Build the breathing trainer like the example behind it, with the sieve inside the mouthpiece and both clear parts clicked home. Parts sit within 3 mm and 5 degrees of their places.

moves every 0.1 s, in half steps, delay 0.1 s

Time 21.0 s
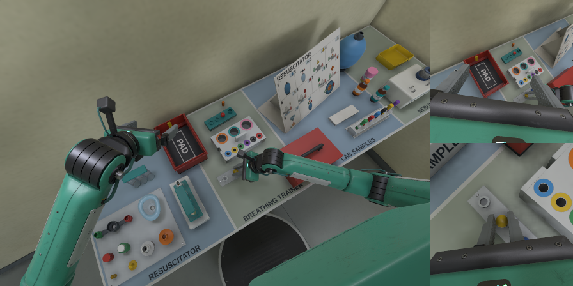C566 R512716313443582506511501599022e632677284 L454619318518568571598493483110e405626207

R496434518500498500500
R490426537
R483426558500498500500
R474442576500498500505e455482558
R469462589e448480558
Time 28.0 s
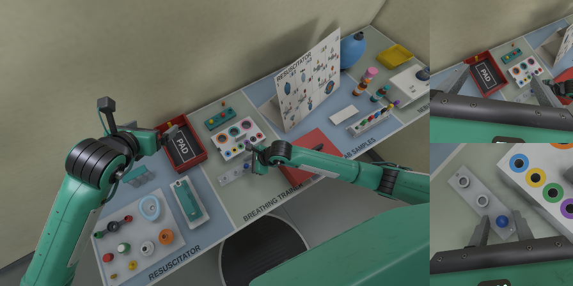C566 R523719320451587506511500599043e639673289 L454619318518568571598493483110e405626207

hold
hold
hold
R501498498500500500497
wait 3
R503486499
R502468501
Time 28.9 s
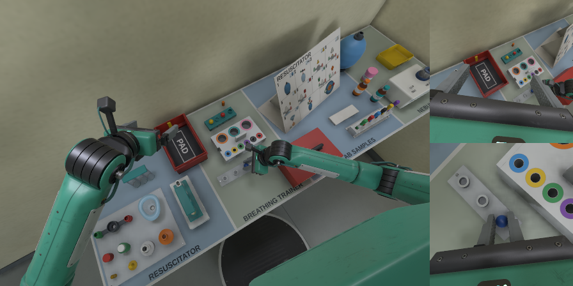C566 R523718320451587506511500599022e639673289 L454619318518568571598493483110e405626207

R498444510500498500500
R494426521500496500500
R484418541500494500500
R474418558499490502500
R465432576499488502500e447476566
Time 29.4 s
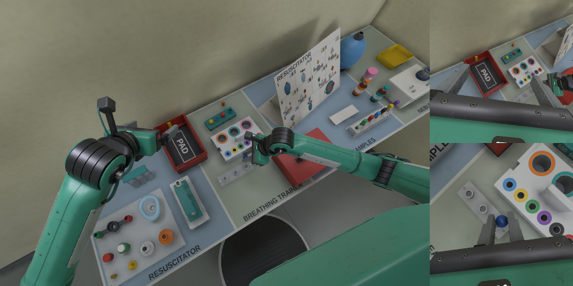C566 R521702326451587504508500600022e637670297 L454619318517568571598493483110e405626207

R460448590500488500500
R456466595500488500500
R454476598502488501500
R453486598502490501500
R454494598502490501500e427468547
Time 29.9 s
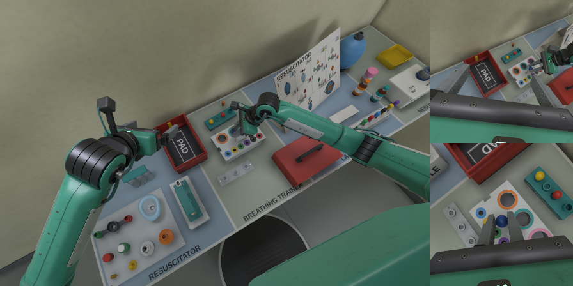C566 R509692351450587498497500600022e622663314 L454619318517568571598493483110e405625207

R453506598500490500500e421468541
R453516596500490500500
R456530584502490501500
R464544568502490501500
R476550542
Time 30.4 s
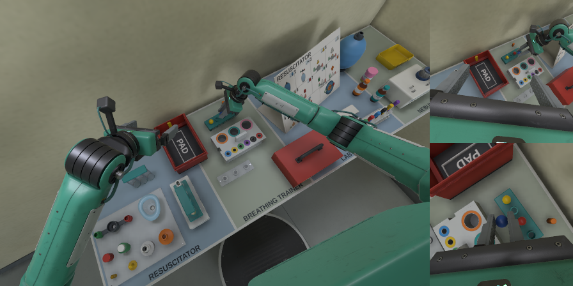C566 R496696375450587493487500599022e602653325 L453619319517568571598493483110e405626207

R485548522502498501500
R495540509502498501500
R499526502
R503512499
hold
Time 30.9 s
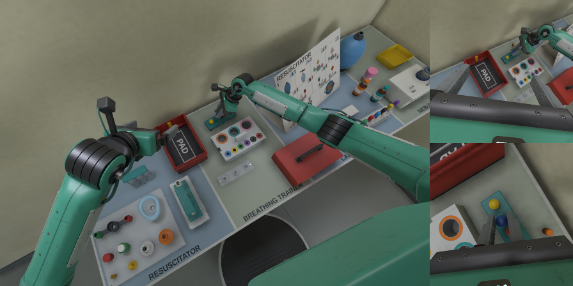C566 R493706380450586492484500599022e593650326 L454619318517568571598493483110e405625207

hold
hold
R496510499
R491520496
R491528496
R498528499
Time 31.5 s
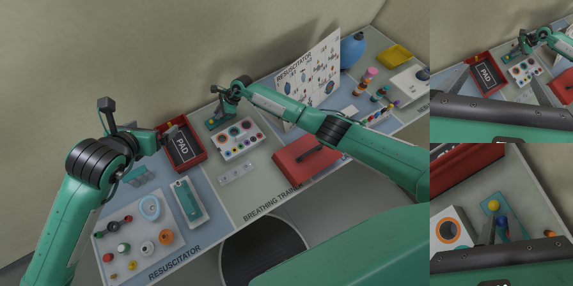C566 R492709380450586492484500599022e591651325 L454619318517568571598493483110e405626207

R501522498
R503514497500500500510
R503506499
hold
R503498499
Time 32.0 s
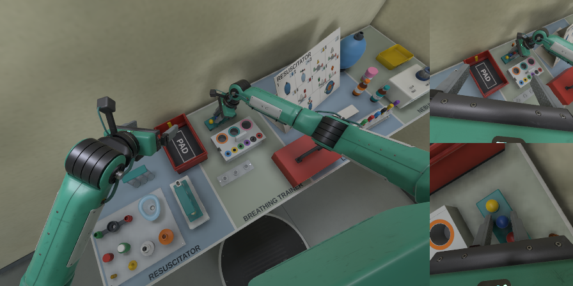C566 R491715380451587492484500599032e588651324 L454619318518568571598493483110e405626207

hold
hold
R504484500
R504468500
R507448503501504503500e513498505
R509436505501510503500e519500505
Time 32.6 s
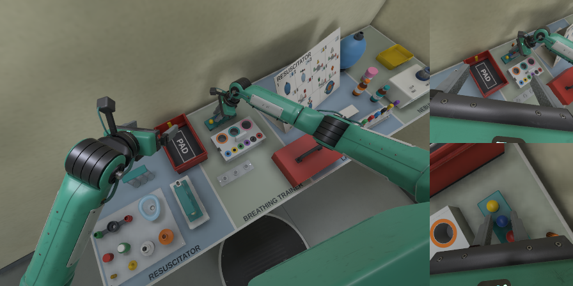C566 R491711380450587493485500599032e590651325 L454619318518568571598493483110e405626207

R511440511500520504500e525504503
R511450515500530506500
R512460519502536507500
R516466525504538508500
R520478531503538508500
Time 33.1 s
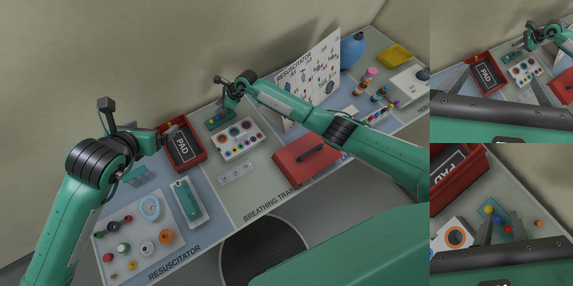C566 R494697384446584506509498600032e597653325 L454619318518568571598493483110e405626207

R525492535501536509500
R525504537501536509500
R525514537502536507500
R523518536502538507500
R521520534503536508500
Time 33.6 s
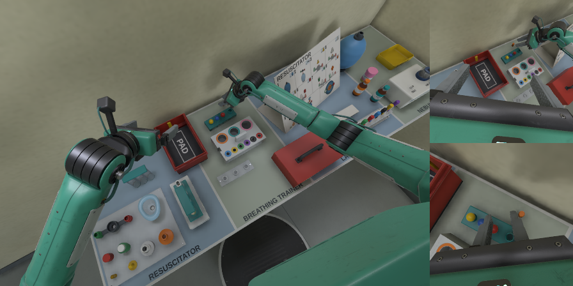C566 R499698394446580526541499591032e602656322 L454619318518568571598493483110e405626207

R519522529503534508500
R515520527502530505500
R511518521500526504500
R509518516501520503504
R506518513501512503500
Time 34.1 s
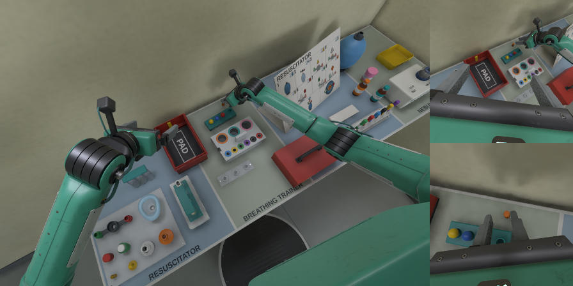C566 R503703401451577541564500576034e601659318 L454619318518568571598493483110e405625207

R503514510502506501500
R500506504
hold
R503498499
hold
R504500500
R501508503
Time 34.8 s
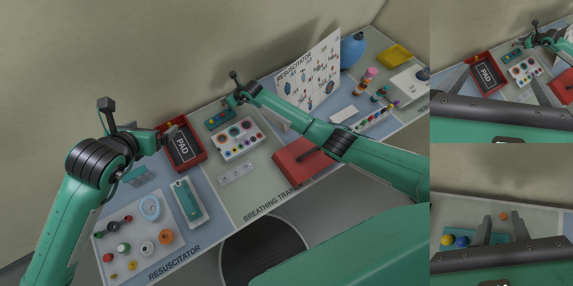C566 R503706403453577544568500574036e599660317 L454619318518568571598493483110e405626207

R496518505
R491530507
R490538509
R493534508
R495526507
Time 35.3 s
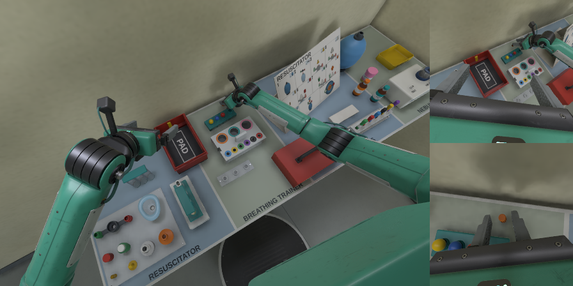C566 R501713405453577543568500574036e595659318 L454619318517568571598493483110e405626207

R497518503
R497512501
R500506500
hold
hold
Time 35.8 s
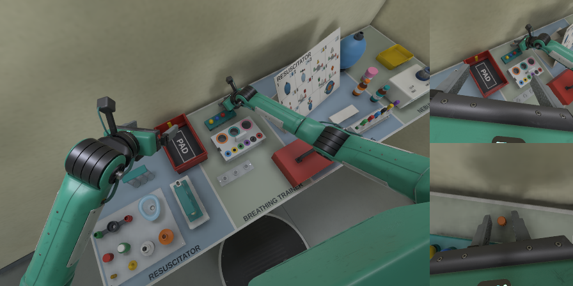C566 R500718406453577544568500574036e591658318 L454619318518568571598493483110e405626207

R504498500500500500476
hold
hold
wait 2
R503496497500500500496
hold
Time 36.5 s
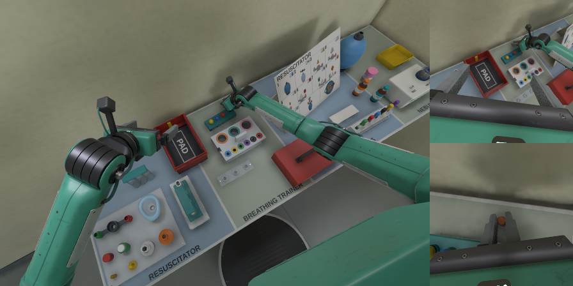C566 R500718407453577543568500574014e591658318 L454619318518568571598493483110e405626207

R503498499
hold
R501498498
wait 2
R503486497e497502497
R506470496e505504498
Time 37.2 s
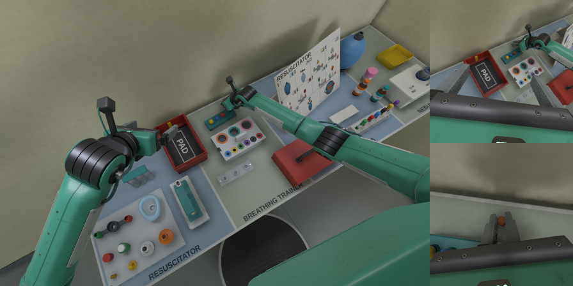C566 R500718406453577543568500574014e591658318 L454619318518568571598493483110e405626207

R510452491499498502500e519504501
R515438482
R526434465500496500500
R539438448500494500500
R547460438500494500500
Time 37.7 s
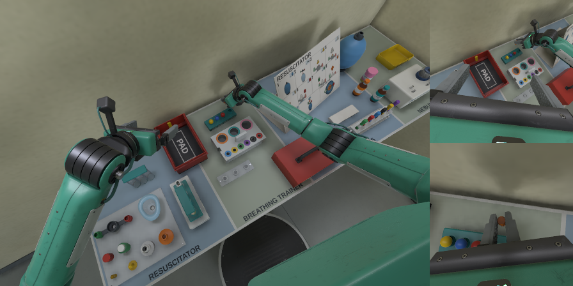C566 R503706402452577543567500575014e599660317 L454619318518568571598493483110e405626207

R545482438499494502500
R534508451
R518524468500496500500
R506526485
R500518496
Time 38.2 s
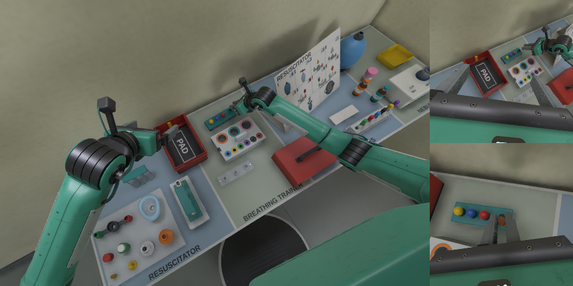C566 R512703389450576541563500578014e613666311 L454619318517568571598493483110e405626207

hold
R503502499
hold
hold
R493500506
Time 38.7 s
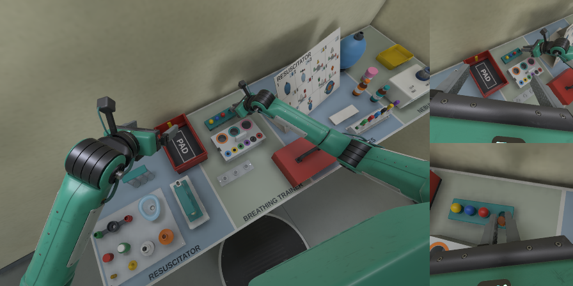C566 R511706389450577540563500578014e613666310 L454619318518568571598493483110e405626207

R485502511
R482506513
R488510510
R493514506
R499516502
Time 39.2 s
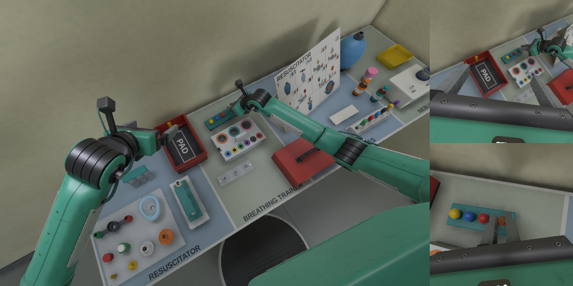C566 R508707391450577540563500578014e609665312 L453619318518568571598493483110e405626207

R503514499
R503516499
R501516498
R503510499
R503506499
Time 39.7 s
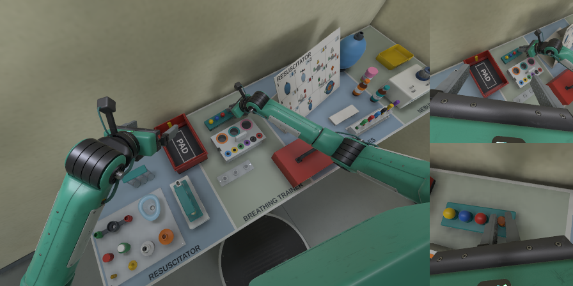C566 R508712392450576540563500578014e608666311 L454619318517568571598493483110e405626207

hold
hold
R503500499
R503500499500500500511
hold
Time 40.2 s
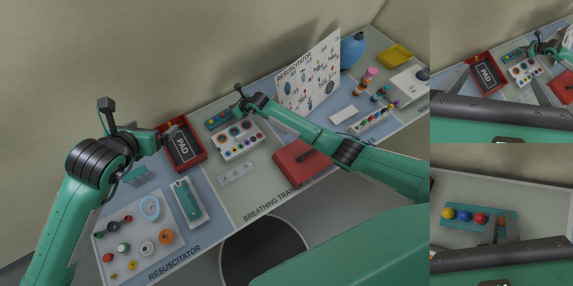C566 R508712392450576540563500578014e607666311 L454619318518568571598493483110e405626207

hold
hold
hold
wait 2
R505486498 L497510503
R508472495 L489524507500500500493
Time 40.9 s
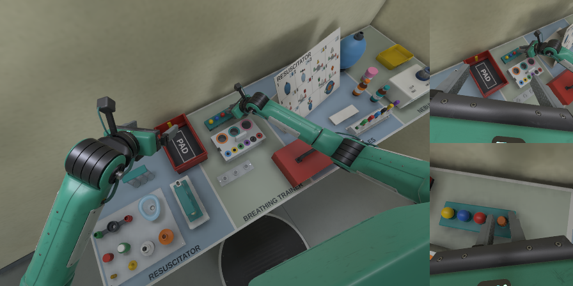C566 R508712392450576540563500578025e608666311 L454620318518568571598493483110e405626207

R514452490 L478542513497500501500
R519434484 L468556518497500503488
R526418476e530500499 L459574523497502503500
R535410470 L453586527494502504488
R539408465 L451590528492502503500
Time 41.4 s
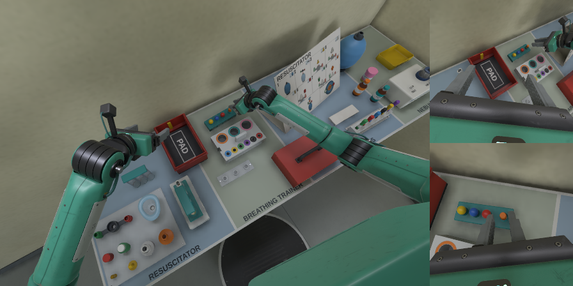C566 R512697388450576541563500578025e614666311 L445635323517570569598494482081e407628203

R541408464 L451592528492502505487
R542408462 L451592528493502506500
R545408461 L451592528494502504486
R545408461 L451590528494500504500
R545410459 L453592527493500506500
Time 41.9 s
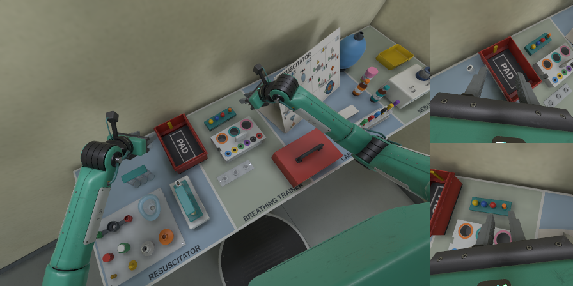C566 R523673378450576541563500578025e625664312 L431659332516575564598496480052e410634205

R545410459e524486511 L453592527493502506500
R545412459 L453594529492502503500
R542420462 L455592530492500503500
R538428467 L457592529493500506500
R531442473 L462584526493502506500
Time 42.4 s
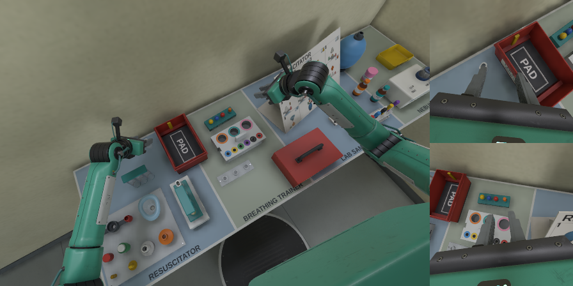C566 R534651368450576541563500578025e633660315 L418685340514580559598498479052e414641213

R523454479 L470578523
R516468485 L480564520497500503500
R512478490 L488552515
L494534511
R503496497 L500520504
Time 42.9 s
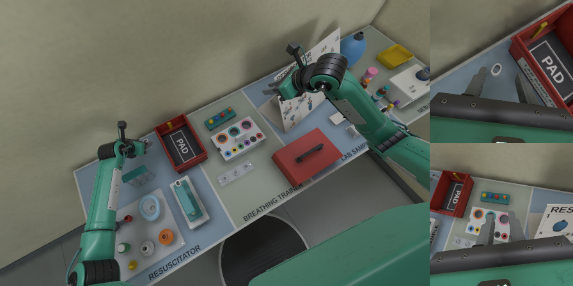C566 R539642364450576541563500578025e635657317 L411703345513582556598500478052e420646222

L502508501
hold
hold
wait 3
L503494499
hold
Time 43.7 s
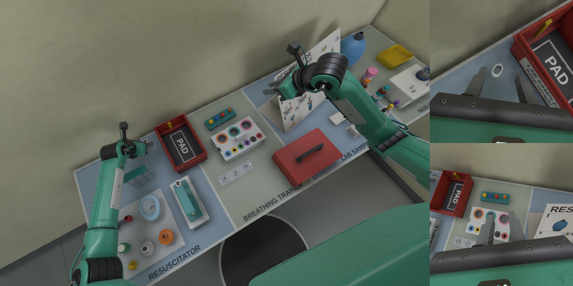C566 R539642364450577540563500578025e635657317 L411705346512582556598500479052e421647224

hold
hold
L497506503
L495518509
L495532513
L499542515
